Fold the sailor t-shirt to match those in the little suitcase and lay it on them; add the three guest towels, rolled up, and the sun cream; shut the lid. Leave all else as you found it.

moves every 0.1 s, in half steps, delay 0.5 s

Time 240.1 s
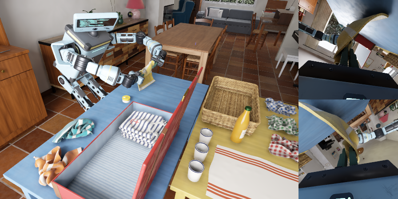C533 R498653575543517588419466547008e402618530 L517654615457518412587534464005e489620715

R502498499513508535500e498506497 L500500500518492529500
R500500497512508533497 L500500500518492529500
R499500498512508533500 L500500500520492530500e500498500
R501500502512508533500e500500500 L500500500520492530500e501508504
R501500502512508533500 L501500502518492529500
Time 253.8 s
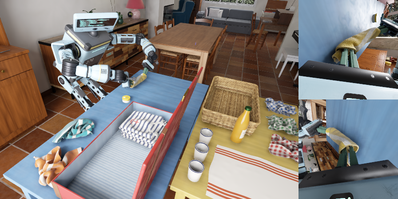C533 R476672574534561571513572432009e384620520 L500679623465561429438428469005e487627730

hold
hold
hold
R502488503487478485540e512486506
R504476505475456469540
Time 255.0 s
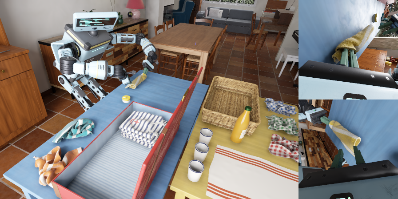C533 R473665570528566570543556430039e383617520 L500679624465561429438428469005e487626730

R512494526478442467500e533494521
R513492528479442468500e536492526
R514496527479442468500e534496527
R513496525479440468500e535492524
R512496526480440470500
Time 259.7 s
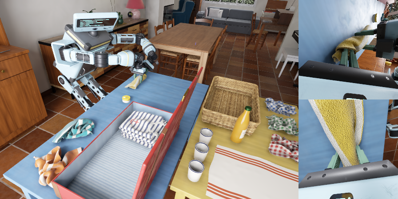C533 R488684601500600500410500544041e425621559 L500679624465561429438428469005e487627730

hold
L501502502502500499510
R502502499500500500493 L502502503502500499509
R500502500500500500504
hold
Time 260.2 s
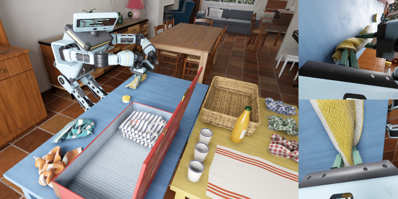C533 R488684602500600500410500544023e425621559 L500679624465561429438428469005e487627730

R502504499500500500504
hold
R500504500
hold
hold
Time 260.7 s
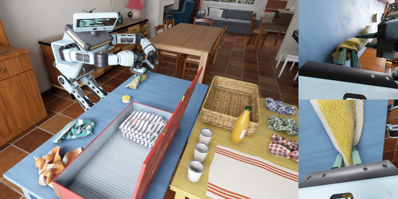C533 R488684602500600500410500544021e425621559 L500679624466561429437429469014e487626730

L502498503
L505494506
L508490514
L511486519
L513482525
L516478528
L516474533
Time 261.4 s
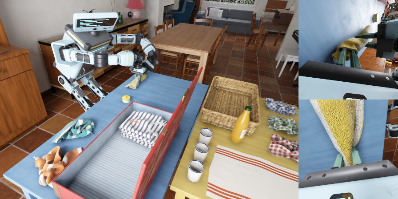C533 R488684602500600501410500544021e425621559 L500679624466561429437429468014e487626730

L519472536
L520472537
L519474533
L511484519
L505494506
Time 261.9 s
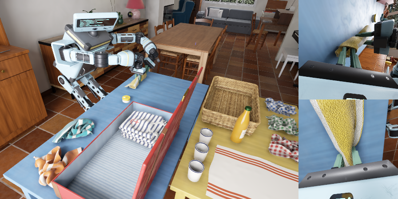C533 R488684602500600501410500544021e425621559 L503674631466562429437429468014e485624736

L500500500
hold
L500500500499504498540
R501500502 L499488506494522482540
R501494502 L499472513488542464538e502486493
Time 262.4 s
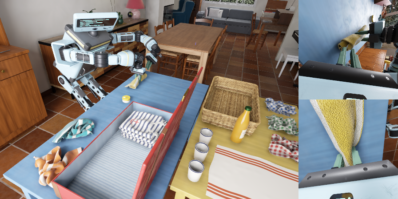C533 R488684602500600501410500544021e425621559 L507668638466562429437429468014e483623740

R500486500499498498500 L499466516484552455500
R500480500 L499466516484552455500
R502472499500500500506 L500466517485552456500
R502468499 L500466517484554457500
R500466497 L497470512485554459500
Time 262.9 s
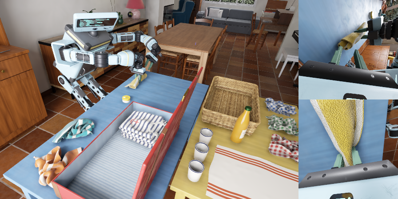C533 R488683602500600500410500544021e425621559 L507666639464563431428434478044e483623740

R500466497 L494474509485554459500e501486492
R501464492 L493476508483556460500e503484488
R503464488e497478500 L491478509484556462500
R503462480e496474498 L490480507484556462500
R503460478 L490478507484558462500
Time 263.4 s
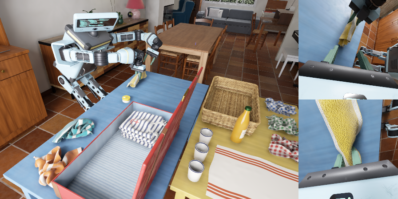C533 R489677601500600500410500543020e425618558 L507657644459570441409471528060e484620738

R502464476 L491482509486558463500
R504460475 L492480506486558463500
R504460475 L490480507487558465500
R504460475 L491478509488560467500
R504460475 L491478509488562467500
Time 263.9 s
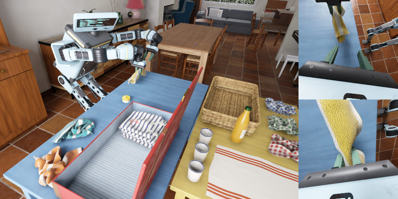C533 R489667598500600500410500543020e424612558 L505650646459578452433510573060e484616736

R504460475 L490478507489562468500e500486490
R505462476 L490478507490562470500e500484490
R505462476 L491478509490564470500e500486490
R504462475 L491480509492564471500e500486490
R504464472498500501500 L491480509493564473500e500488490
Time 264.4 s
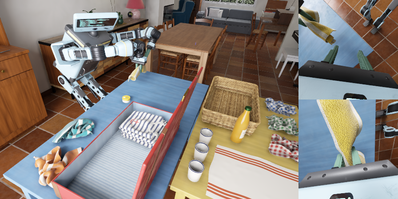C533 R490656591500600500410500543020e422608556 L502645648463586464489534593060e485614733

R509466469 L492480506493566473500e500488490
R510476466 L492486506496566474500e500490490
R513478463 L493488508497566475500e500488490
R512478462 L492488506498566477500
R512476462 L492488506501566477500
